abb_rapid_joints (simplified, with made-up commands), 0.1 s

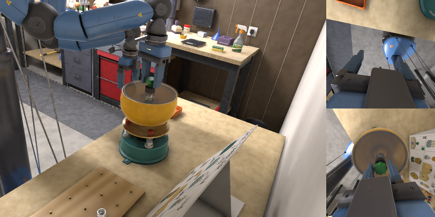R joints -42 43 66 0 -109 -39, 518 175 272, 0 -1 -100, 99 -17 0, 42. L joints 34 -15 122 0 -107 -34, 291 357 142, 0 0 -100, 0 -100 0, 94. Torso joints 845. Camera 904 -464 572, -40 79 -47, 85 51 12
T_ROB_R: MoveAbsJ [-41.8,43.0,65.6,-0.4,-108.7,-38.7], v10, fine, tool0;
T_ROB_R: g_MoveTo 42.2;
T_ROB_L: MoveAbsJ [33.8,-15.5,122.1,-0.1,-106.6,-33.9], v10, fine, tool0;
T_ROB_L: g_MoveTo 94.0;
Set_torso [845.0];

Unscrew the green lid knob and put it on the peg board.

T_ROB_R: MoveAbsJ [-41.8,43.0,65.7,-0.3,-108.8,-11.2], v10, fine, tool0;
